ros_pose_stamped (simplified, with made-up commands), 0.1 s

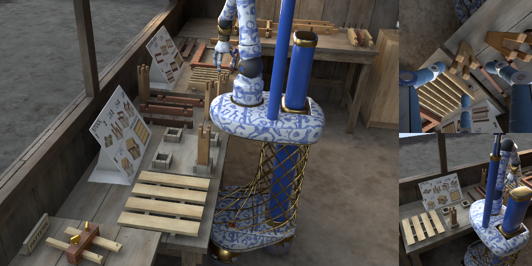R 214 -307 1000, 0 0 -100, 95 32 0, 77, tips 0 -47 146, 40 23 146, -41 23 147. Base. Camera 36 1700 1816, 12 -84 -53, -99 -16 3
pose: {position: {x: 0.2142, y: -0.3075, z: 1.0004}, orientation: {x: 0.584, y: 0.812, z: 0.001, w: 0.001}}
gripper: {position: 0.0773}
thumb: {thumb_x: 0.0000, thumb_y: -0.0468, thumb_z: 0.1463}
index: {index_x: 0.0400, index_y: 0.0232, index_z: 0.1464}
middle: {middle_x: -0.0407, middle_y: 0.0235, middle_z: 0.1466}
base: {forward: 0.0000, left: 0.0000, turn_left: 0.000}

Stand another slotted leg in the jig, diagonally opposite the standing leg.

pose: {position: {x: 0.2045, y: -0.3160, z: 0.9910}, orientation: {x: 0.577, y: 0.817, z: 0.001, w: 0.001}}
gripper: {position: 0.0779}
index: {index_x: 0.0398, index_y: 0.0228, index_z: 0.1464}
middle: {middle_x: -0.0410, middle_y: 0.0236, middle_z: 0.1466}
base: {forward: 0.0000, left: 0.0001, turn_left: 0.000}
